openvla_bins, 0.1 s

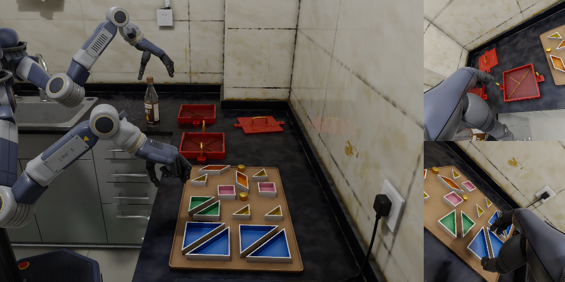R -112 103 922, 14 87 47, 98 -20 9, 52, tips 15 13 124, 24 80 126, 6 81 125, -10 40 66, -22 39 60. L -207 -243 1275, -1 89 45, -94 15 -32, 96, tips 15 12 123, 21 -106 124, 4 -106 125, -13 -107 122, -28 -104 102. Base. Camera 684, 0 -89 -45

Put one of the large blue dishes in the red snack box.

134 146 131 128 139 126 87 128 130 128 128 125 128 128 125 128 128 128 128 128 128 128 128 128 128 128 128 128 255 128 128 128 128 128 128 128 128 128 128 128 128 128 128 128 128 128 128
